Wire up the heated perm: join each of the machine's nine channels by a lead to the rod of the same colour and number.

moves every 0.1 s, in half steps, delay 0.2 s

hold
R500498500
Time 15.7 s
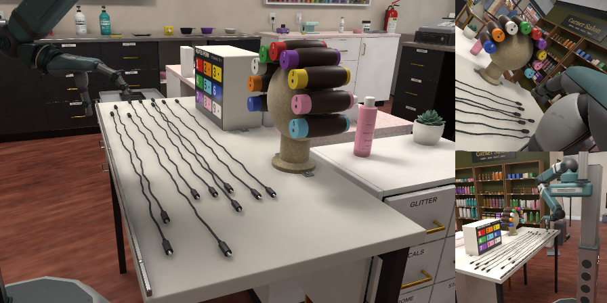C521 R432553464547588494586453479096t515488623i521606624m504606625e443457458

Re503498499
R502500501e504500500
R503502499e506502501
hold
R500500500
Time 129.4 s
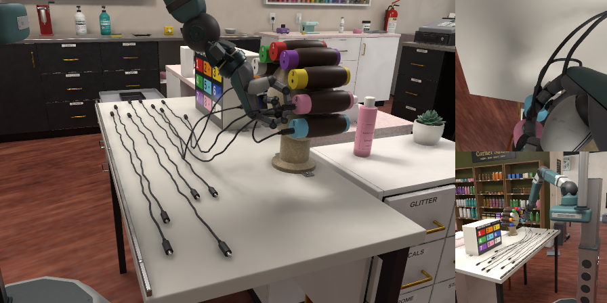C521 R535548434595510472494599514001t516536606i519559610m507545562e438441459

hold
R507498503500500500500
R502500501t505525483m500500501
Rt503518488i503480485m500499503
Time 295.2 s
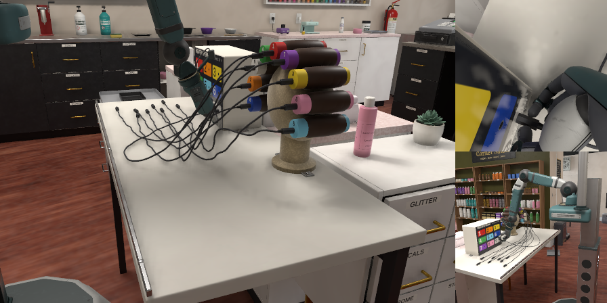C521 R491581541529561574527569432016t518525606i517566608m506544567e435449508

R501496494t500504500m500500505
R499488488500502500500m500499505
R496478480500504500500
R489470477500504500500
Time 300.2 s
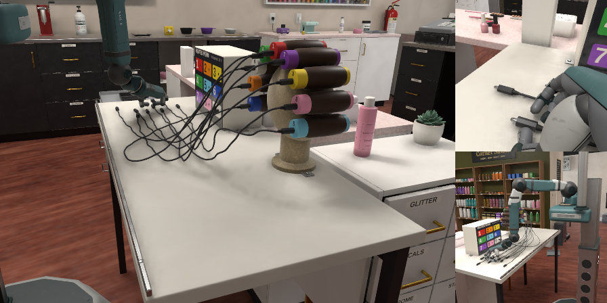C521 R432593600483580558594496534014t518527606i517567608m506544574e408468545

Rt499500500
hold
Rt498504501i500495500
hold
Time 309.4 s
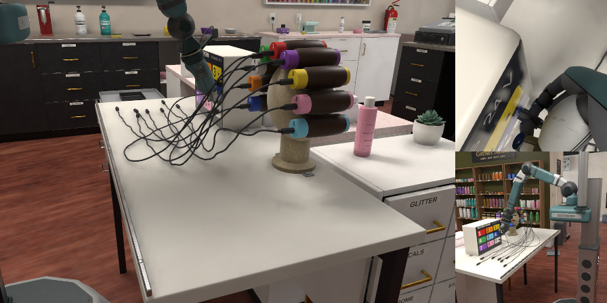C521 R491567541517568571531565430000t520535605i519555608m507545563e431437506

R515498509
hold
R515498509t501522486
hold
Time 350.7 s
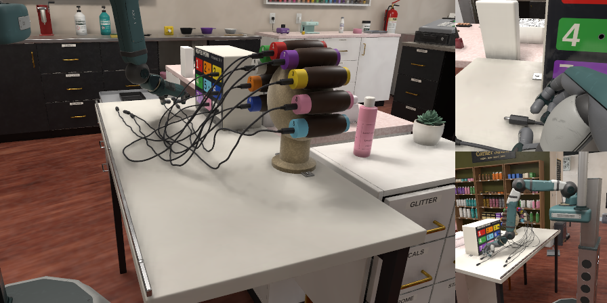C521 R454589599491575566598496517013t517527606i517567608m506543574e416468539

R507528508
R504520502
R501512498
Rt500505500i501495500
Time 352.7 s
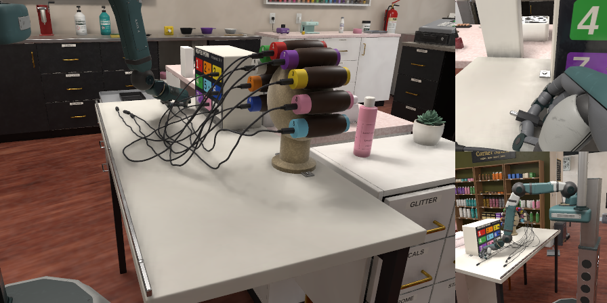C521 R456590602492573567599496517000t520535606i519555607m506543565e416471540

R500466500t499512494i502488494m500501498
R500474500
R500486500m500502499
hold
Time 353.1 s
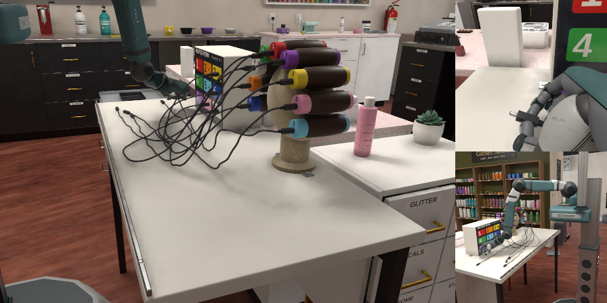C521 R456584602492573567599496517001t518534607i521556609m506544562e416465539

hold
hold
R488488497501502507500
R477474492500506513500
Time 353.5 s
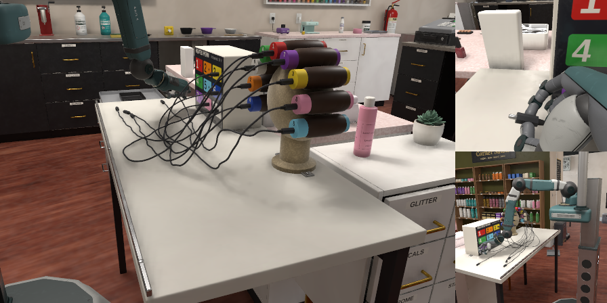C521 R455583602491573567599496516001t518534607i521556609m506545562e415464539

R468458483501510522500t502512494i500487492m500500501
R463452476500514529500
R469452468501518531500t503514493i501486491
R478460461501522531500t503516490i503484489
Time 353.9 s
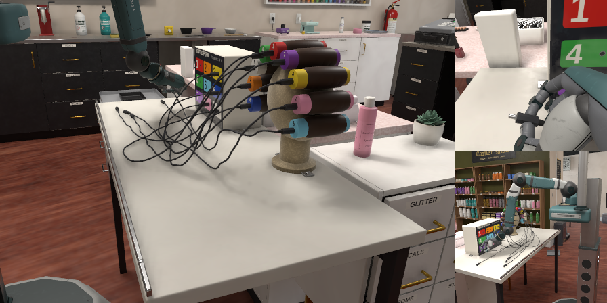C521 R450576599486571569599510510001t518534607i519556609m506545562e413453538

R491470454499526530500t502519489i504482488
R503480451500528529500i504483488
R514488447499530526500
R522494444500530524500t500515493i503486491m500500499
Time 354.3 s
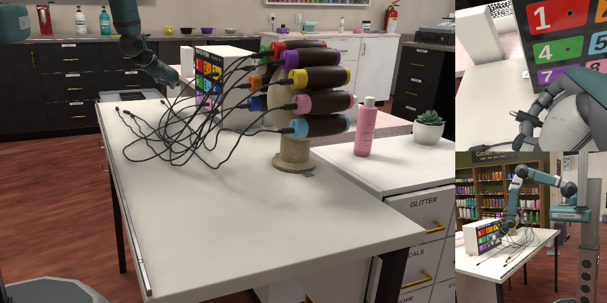C521 R447569589484567573594533490001t520534606i519555608m506545562e412442534

R524496443498532523500t500512494i502488493
R525496441498532523500
R526496444499532522500i502488492m500500501
R526496444499534522500
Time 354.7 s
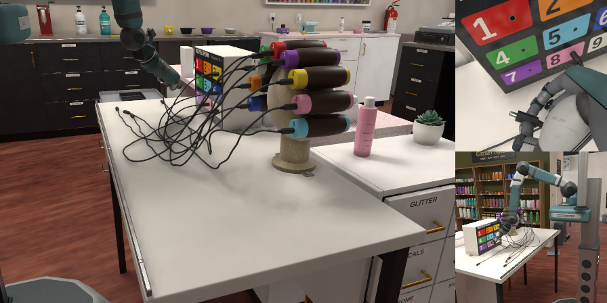C521 R451568579489565575584546472001t519534606i522556609m506545562e415438529

R528496445499534522500
R530494446499534522500
R527496447500534520500
R527496447500534520500
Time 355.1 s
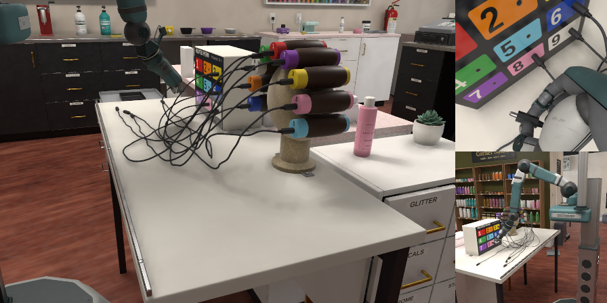C521 R458567566498564577565559452001t519534606i518556608m506545563e418434523

R531496453500534520500
R535496459498534519500
R541496475498532519500
R547498493498530519500
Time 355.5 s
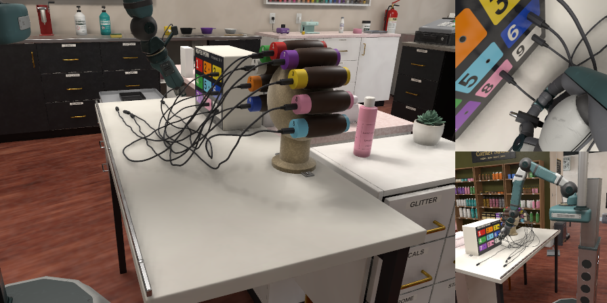C521 R463566558507565576545566440001t519534606i519556608m506545563e420432517

R553502509498524514500
R553504518499518513500t501515492i503485490
R544506519499512506500t502517490i504483488
R533504513t502519489i504481487
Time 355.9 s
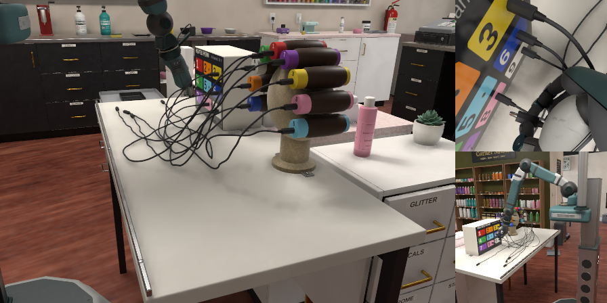C521 R475567559513567573525569432001t519534606i519556608m506545563e423434517

R517502506500502500500t503522487i505480485
Rt502518490i504483488m500500499
R500500500t501514493i503486491
Rt500511495i503488493
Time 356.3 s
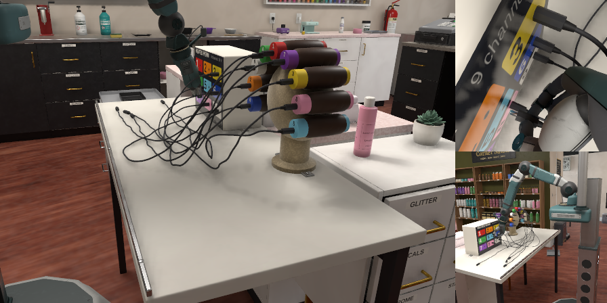C521 R478567561514567573524570432001t521535606i519555608m506545563e424436517

hold
R504500502499500502500i503488492
R506498501
R508498502
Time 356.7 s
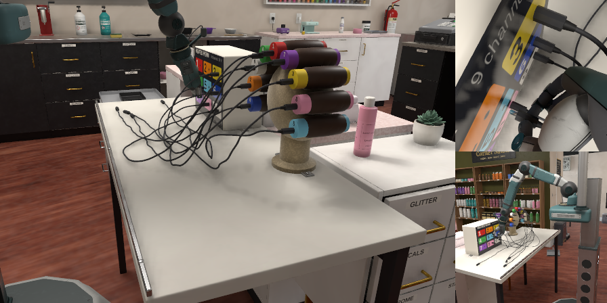C521 R478567561514567573523569432001t521534607i519555608m506545562e424437517

R508500502
R507500503
R509500504
R511500505
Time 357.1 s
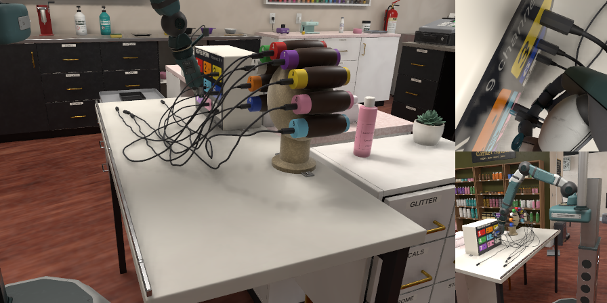C521 R480567561514567573523569432001t521534607i519555608m506545562e425437517

R512500503
R510498502501498498500t500515492i503485490m500500501
R507498503t501517491i504483489
Rt502519489i504481486
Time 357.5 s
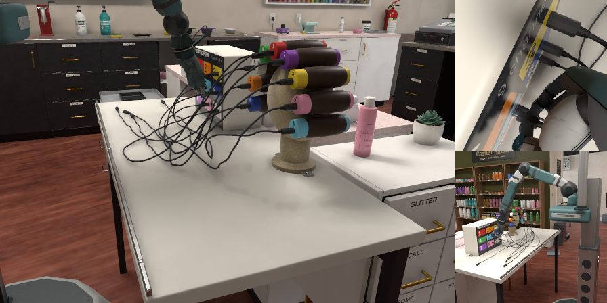C521 R481567562514567573523569432001t519534606i519555608m506545562e425438517

R505498504500500500500t503521487i505479484
Rt503523485i506478482
Rt503524484i506477481
R505498504502504501500t503524485
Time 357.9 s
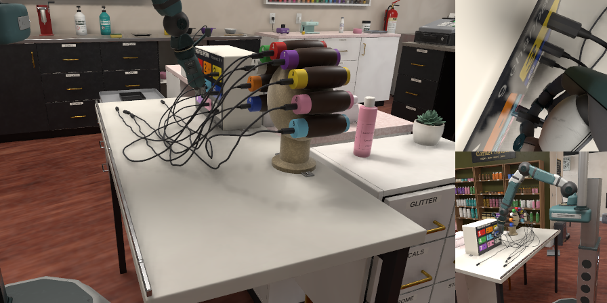C521 R481567562514567573524569432001t519535606i519555608m506545563e425438517

R505498504501506503500i506477482
R506498505500508504500
R506498505500508504500
R508498506501506503500
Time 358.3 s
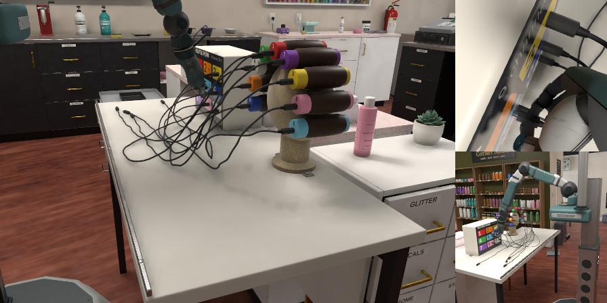C521 R481567562515567572520570431000t519535606i519555608m506545563e425438517

hold
R508500506
R510498507
hold
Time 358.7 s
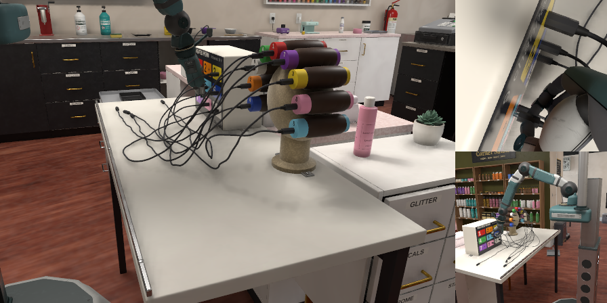C521 R481567562516567572517570431000t519535606i519555608m506545563e425438517

R509498504
hold
hold
R510498507
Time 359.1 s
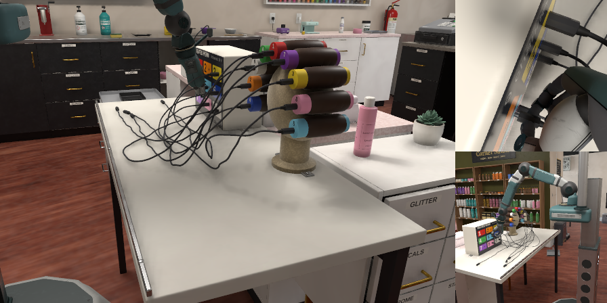C521 R481567562516567572517570431000t518535606i519555608m506545563e425439517

R512498508
R514498509
R515498509500500500500
R515496509
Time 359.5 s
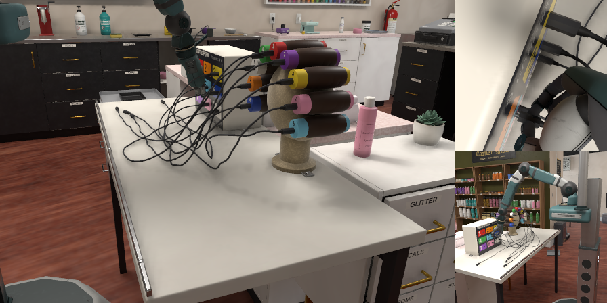C521 R482567562516567572517570431000t518535606i519556608m506545563e425439517

R517496510
R519496511
R519498511t504523485
hold
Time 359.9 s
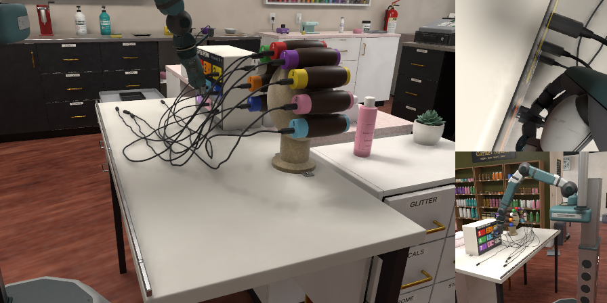C521 R482567562516568572517570430000t516536605i519556608m506545563e425439517

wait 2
R513496510
hold
R509496509
R507496508
R506496507
